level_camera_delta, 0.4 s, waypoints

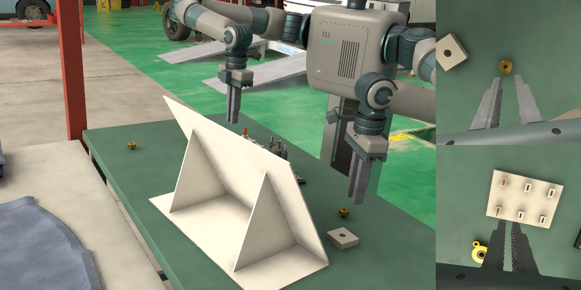R 68 470 1342, 0 100 0, 52 0 -85, 11. L 351 507 932, 0 100 0, -9 0 100, 22. Camera 564, 2 39 92, 100 -5 0

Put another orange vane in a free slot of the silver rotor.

R490527523500507500500 L500500500
